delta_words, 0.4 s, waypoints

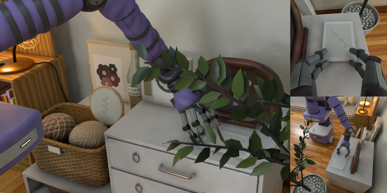R 150 606 981, 50 81 -32, -53 0 -85, 55, tips 18 -35 146, 18 36 147, -18 36 146, -18 -36 146. Camera 636, -3 44 90, 100 6 0

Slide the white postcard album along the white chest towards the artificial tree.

R right 3 near 2 tipaway 0 open 1t500500500i500500500m500500500r500500500
